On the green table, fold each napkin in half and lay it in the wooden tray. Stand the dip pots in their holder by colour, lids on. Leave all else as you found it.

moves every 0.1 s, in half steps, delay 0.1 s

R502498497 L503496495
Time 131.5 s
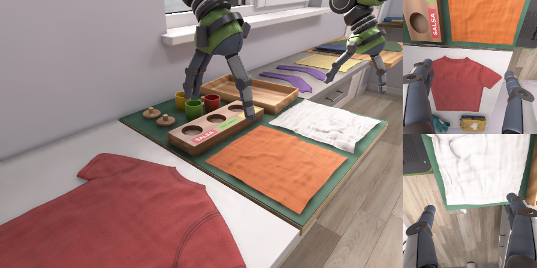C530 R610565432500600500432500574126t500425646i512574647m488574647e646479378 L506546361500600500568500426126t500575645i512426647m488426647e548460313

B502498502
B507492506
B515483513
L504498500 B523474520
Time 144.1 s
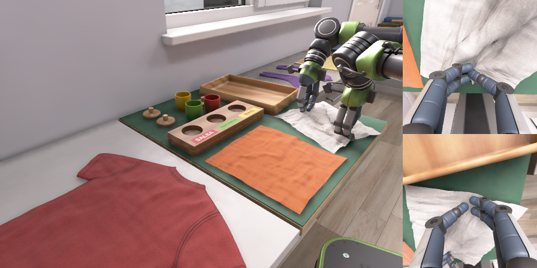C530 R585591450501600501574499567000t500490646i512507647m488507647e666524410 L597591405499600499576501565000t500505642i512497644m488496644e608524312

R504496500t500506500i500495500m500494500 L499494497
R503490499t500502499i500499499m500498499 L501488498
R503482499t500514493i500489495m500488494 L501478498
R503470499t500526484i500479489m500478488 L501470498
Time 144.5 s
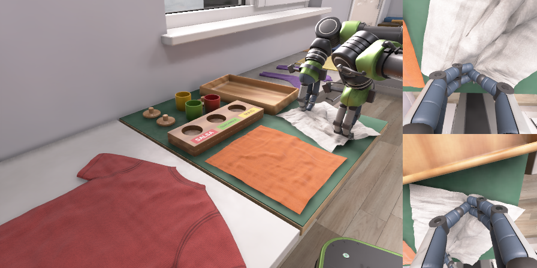C530 R585590450501600501574499567000t500493647i512503647m488504648e666524410 L597591405499600499576501565000t500505642i512497644m488496644e608524312

R500462500t500532477i500473484m500473484 L501462498
R500460500 L501460498
R501466498t500526481 L501466498
R501474498t500490506i500510504m500510504 L501476498
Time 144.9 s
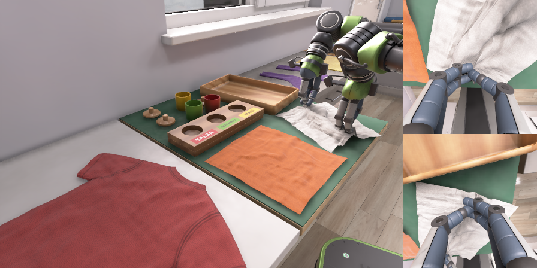C530 R585586450501600501574499567000t500505640i512494643m488494643e667524410 L597586405499600499576501565000t500505642i512497644m488496644e608524311

hold
hold
hold
Rt500489505i500509504m500509504
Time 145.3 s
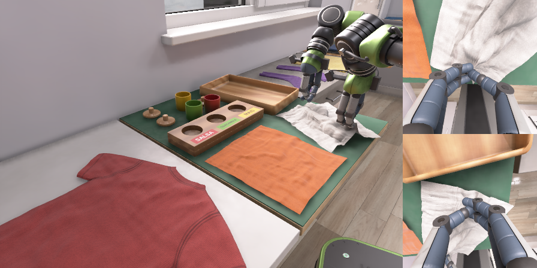C530 R585583450501600501574499567000t500505641i512495643m488495643e667524410 L597583405499600499576501565000t500505642i512497644m488496644e608524311

hold
Rt500489504
Ri500510504m500510504
Rt500488504
hold
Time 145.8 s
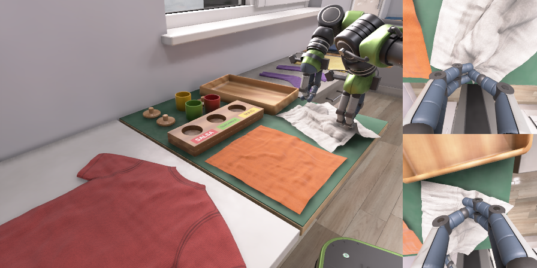C530 R585583450501600501574499567000t500505640i512495643m488495643e667524410 L597583405499600499576501565000t500505642i512497644m488496644e608524311

Rt500489504
hold
Rt500490504
hold
Rt500490503i500511505m500511505
Rt500489503
hold
Rt500491503i500511506m500511506
Rt500489503i500513506m500513506
R505498496500506500500t500478505i500525508m500525508
R508498493500514500500t500465505i500540508m500540508
R516498488500526500500t500454505i500545508m500546508
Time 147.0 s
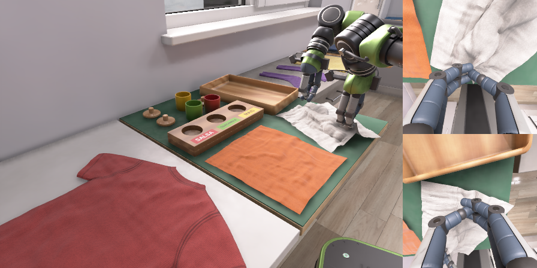C530 R585582450501600501575499567000t500502638i512493641m488493641e667524410 L597583405499600499576501565000t500505642i512497644m488496644e608524311

R520498484499536502500
R524498482501542503500t500468502i500532503m500532503
R522498481501542503500t500489500i500516499m500515499
R518498485501534503500t500497501i500508499
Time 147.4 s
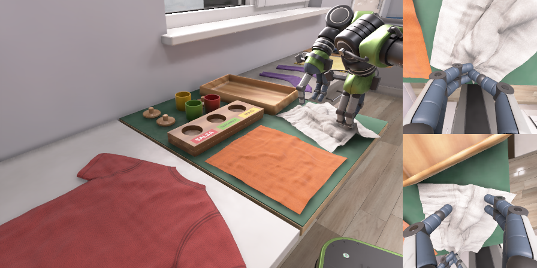C530 R588582448501600500586499551062t500457643i512536649m488537649e672523406 L597583405499600499576501565000t500505642i512497644m488496644e608524311

R513500489499526502500t500500501i500504499m500504499
R508500493t500501501i500501499m500501499
Rt500501501i500500499
Rt500501501i500499499m500499499
